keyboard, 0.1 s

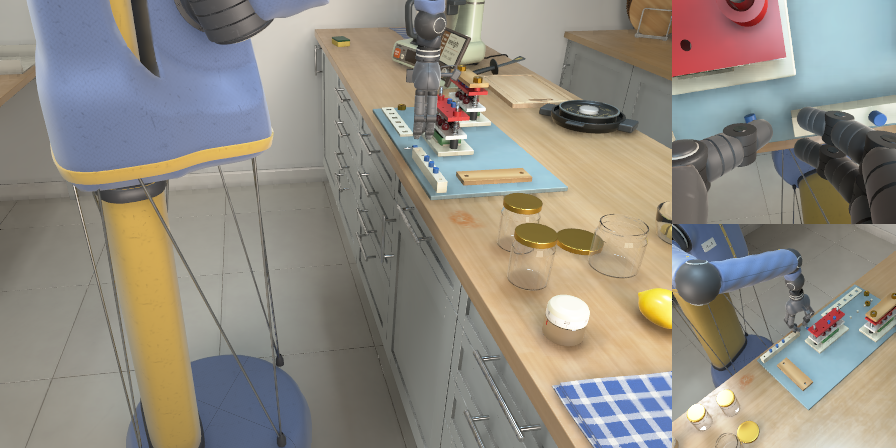R 226 509 1435, 0 100 -1, -7 -1 -100, 20, tips 0 -22 177, 15 21 178, -15 20 178. Base. Camera 1518, 0 48 87, 100 0 0

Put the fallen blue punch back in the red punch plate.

> f5 w10 q9 x1
